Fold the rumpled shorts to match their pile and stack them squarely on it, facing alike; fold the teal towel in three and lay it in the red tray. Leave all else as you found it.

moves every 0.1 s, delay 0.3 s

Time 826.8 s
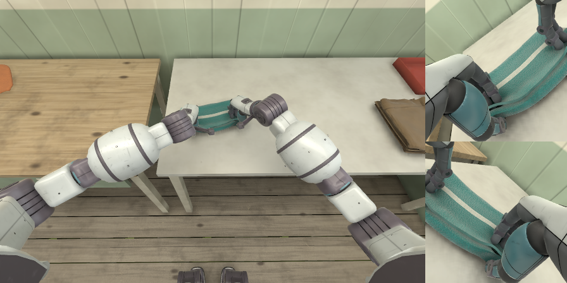C558 R524670385494599513459486590033t521531653i530583654m506585655e607636265 L479670375499599514500514401028t522466653i529418654m506416654e381622278 E500558

R500501501i499484495m500491497 L500502501
R500502502t502520492m500492498 L500502501i500517494m500507498
R499502502i499483494m500492498 L500503502t502478491i500518494m500508498
R499502503t502522491i500482494m500491498 L500503503t502477490i499519493m501509497
Rt502523491m500491498 Li499519493
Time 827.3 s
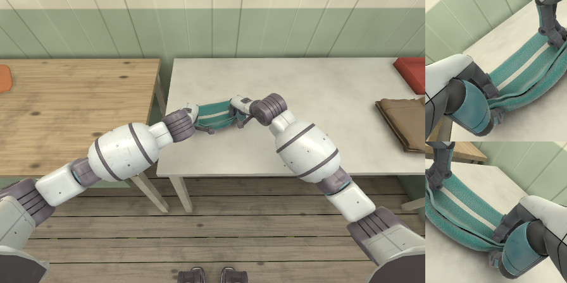C558 R524670386494599513459486590007t523549649i530575652m506578652e606636265 L479670376499599515500515401005t523450650i530425653m506423652e381622278 E500558

R500502503i500481493m501491497 L500503502t502476490i499520493m500509497
Rt502524490m501491497 L499503502i500520493
R499503503t502525490i499480493m501490497 L499503503t502475489
Rt502525489 L499504503i500521492m501509497
Ri500479492m500490496 Lt502474489
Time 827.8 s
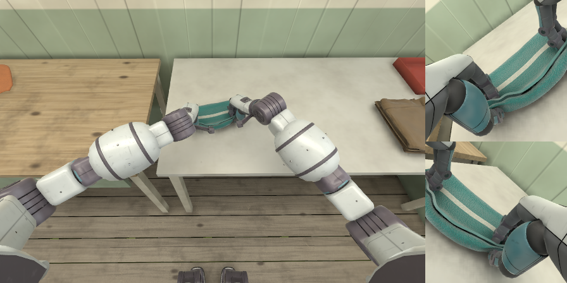C558 R524670387494599513459486590006t523549650i530574653m506576653e606636266 L479670377499599515500515401004t523450650i529426653m506426652e381622278 E500558

R500503502t503527489i500479492m500489496
Lm500509497
Rt502527488i499479492 L500503501t503473488i500522491
R500503501t502528487i499477491m501489495 Lm500510496
Lm501510496
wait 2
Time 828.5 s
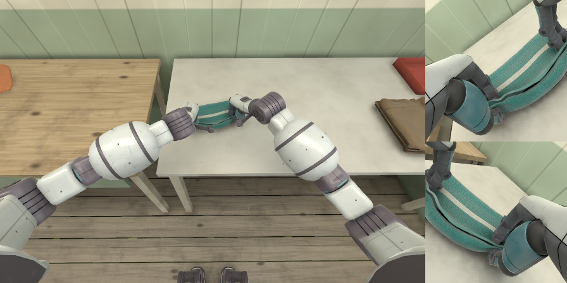C558 R523670387494599513459486590005t523549651i529574654m506574654e605636266 L479670377499599515500515401004t523450651i528426654m505427653e381621279 E500558

R501499502 L499500501
R501494503500500500500 L498495502
R501486504 L498487503500499499500
R500480505501500500500m500489496 L498481505
R500474506502500500500 L499475506501499500500
R501473508502500501500 L500472507502499500500t503472488e499492510
R502471511502499501500t504529487m501489495 L501472509502499500500e500491511
